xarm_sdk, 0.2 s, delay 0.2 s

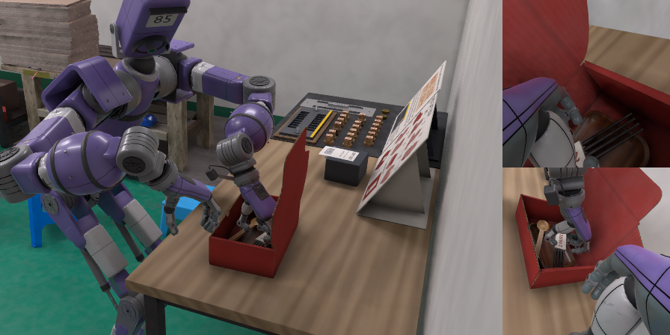R 469 -359 172, 0 0 -100, 59 80 0, 52, tips 15 14 124, 21 80 125, 4 80 125, -13 81 122. L 533 -157 47, -9 3 -100, -97 23 9, 28, tips 17 -18 107, 17 -77 108, 6 -44 74, -10 -40 66. Base. Camera 971 -1167 764, -37 82 -43, 90 43 4
right.set_servo_cartesian([469.0, -358.9, 172.4, 179.9, -0.1, 143.5])
right.set_gripper_position(458)
right.move_thumb(15.2, 13.6, 123.8)
right.move_index(20.8, 80.3, 125.4)
right.move_middle(4.2, 80.4, 125.1)
right.move_ring(-13.0, 81.1, 121.7)
left.set_servo_cartesian([532.9, -156.6, 47.2, 174.9, 0.3, -103.6])
left.set_gripper_position(244)
left.move_thumb(16.6, -17.5, 107.0)
left.move_index(16.5, -76.7, 107.7)
left.move_middle(6.4, -43.6, 73.8)
left.move_ring(-10.3, -40.2, 65.8)
base.move(0.0, 0.0, 0.0)

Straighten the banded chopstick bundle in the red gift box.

right.set_servo_cartesian([468.9, -358.8, 172.6, 179.8, -0.1, 143.5])
right.set_gripper_position(461)
right.move_thumb(15.3, 13.4, 123.8)
right.move_index(20.8, 80.4, 125.5)
right.move_middle(4.2, 80.7, 125.0)
right.move_ring(-12.9, 81.2, 121.7)
left.set_servo_cartesian([532.8, -157.9, 10.3, 175.1, 0.1, -103.5])
left.move_thumb(16.6, -17.4, 107.0)
left.move_middle(6.4, -43.8, 73.4)
left.move_ring(-10.3, -40.2, 65.9)
base.move(-0.1, -0.1, 0.0)
